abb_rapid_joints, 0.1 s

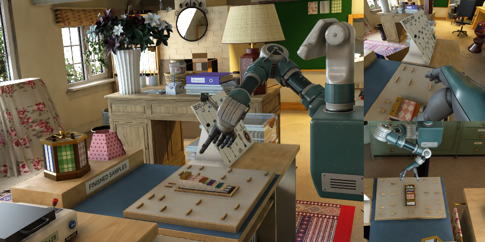R joints 128 32 -121 127 -100 104 10, 486 -157 182, 59 -4 -81, -7 -100 0, 96, tips 16 -12 123, 21 106 124, 4 107 125, -12 106 121, -28 104 102. Torso joints 559. Camera -43 1227 597, 40 -89 -21, -91 -40 -6
MoveAbsJ [128.2,32.0,-120.6,126.6,-100.0,104.3,10.4], vmax, fine, tool0;
g_MoveTo 96.0;
Set_thumb [15.6,-12.4,122.9];
Set_index [21.0,105.8,124.2];
Set_middle [3.6,106.5,125.0];
Set_ring [-12.1,106.3,121.2];
Set_little [-28.3,104.3,102.1];
Set_torso [559.2];

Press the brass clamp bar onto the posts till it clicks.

Stop;
